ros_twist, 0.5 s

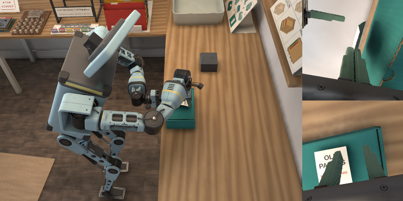R 571 34 922, 21 0 -98, 1 -100 1, 36. L 466 93 881, 100 0 1, 1 1 -100, 0. Base. Camera 522 -1133 2265, -10 66 -75, 100 7 -7

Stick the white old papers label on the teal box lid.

right_twist: {linear: {x: -0.028, y: 0.114, z: -0.091}, angular: {x: 0.00, y: 0.00, z: -0.02}}
right_gripper: {position: 0.036}
left_twist: {linear: {x: -0.001, y: 0.000, z: -0.040}, angular: {x: 0.00, y: 0.00, z: 0.00}}
left_gripper: {position: 0.000}
cmd_vel: {linear: {x: 0.000, y: 0.000}, angular: {z: 0.000}}
